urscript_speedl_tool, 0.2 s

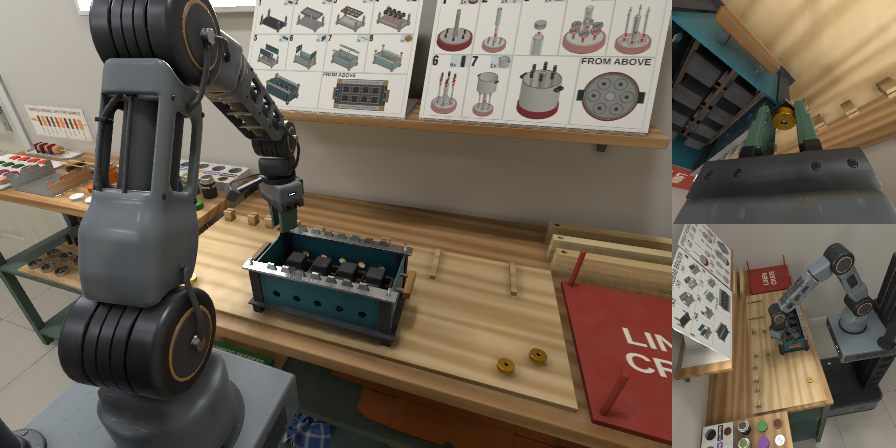R -125 413 697, 0 100 0, -60 0 80, 27. Base. Camera 560, -1 52 85, 100 3 0

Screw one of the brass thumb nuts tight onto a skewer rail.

speedl(in_tool([0.000, 0.000, 0.000, 0.01, 0.00, 1.87]), a=5)
rq_move(212)
set_base([0.000, 0.000, 0.00])
